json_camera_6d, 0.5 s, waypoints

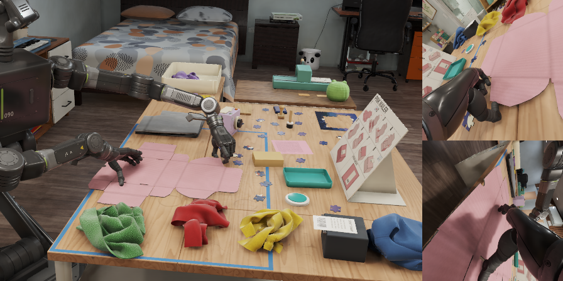R -285 127 1790, 56 79 25, 15 -40 90, 96, tips 13 -37 105, 21 129 108, 4 130 108, -13 131 105, -31 125 84. L 35 85 1935, 0 96 29, -48 -25 84, 27, tips 15 -18 106, 16 -76 108, 6 -43 74, -10 -41 66, -21 -39 60. Base. Camera 1523, 4 -93 -37
{"right": {"position": [-0.285, 0.127, 1.790], "rotation": [-0.811, 0.471, 0.347, 0.154, -0.400, 0.904], "gripper": 0.096, "thumb": [0.013, -0.037, 0.105], "index": [0.021, 0.129, 0.108], "middle": [0.004, 0.130, 0.108], "ring": [-0.013, 0.131, 0.105], "little": [-0.031, 0.125, 0.084]}, "left": {"position": [0.035, 0.085, 1.935], "rotation": [-0.876, 0.139, -0.463, -0.483, -0.249, 0.840], "gripper": 0.027, "thumb": [0.015, -0.018, 0.106], "index": [0.016, -0.076, 0.108], "middle": [0.006, -0.043, 0.074], "ring": [-0.010, -0.041, 0.066], "little": [-0.021, -0.039, 0.060]}, "base": [0.000, 0.000, 0.000]}

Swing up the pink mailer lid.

{"right": {"position": [-0.287, 0.146, 1.796], "rotation": [-0.820, 0.465, 0.333, 0.142, -0.397, 0.907], "gripper": 0.096, "thumb": [0.025, -0.026, 0.112], "index": [0.033, 0.119, 0.114], "middle": [0.004, 0.130, 0.109], "ring": [-0.013, 0.130, 0.105], "little": [-0.031, 0.124, 0.084]}, "left": {"position": [0.035, 0.066, 1.920], "rotation": [-0.861, -0.074, -0.503, -0.506, 0.020, 0.862], "gripper": 0.027, "thumb": [0.017, -0.017, 0.107], "index": [0.016, -0.076, 0.108], "middle": [0.006, -0.043, 0.074], "ring": [-0.010, -0.041, 0.066], "little": [-0.021, -0.039, 0.060]}, "base": [0.000, 0.000, 0.000]}
